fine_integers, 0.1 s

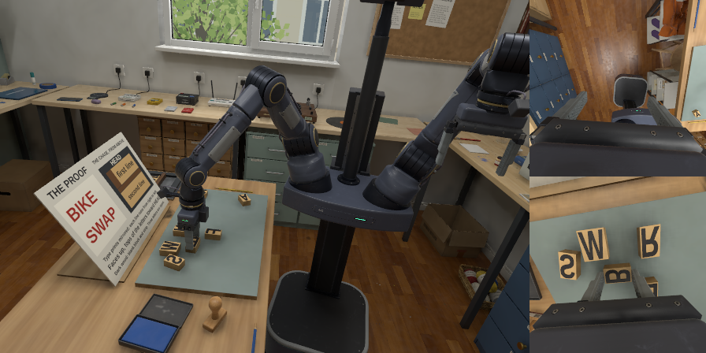R 479 -424 46, 0 0 -100, -99 -16 0, 49. L 443 220 414, 0 0 -100, 0 -100 0, 110. Base. Camera 1176 -52 667, -87 -21 -45, -28 96 8
47944,-42391,4643,-23884,20393,53,4928,44321,21960,41436,-31413,0,31,11000,0,0,0

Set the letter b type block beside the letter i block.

47949,-42399,5452,-23881,20389,42,4628,44318,21948,41441,-31417,0,15,11000,0,0,-1
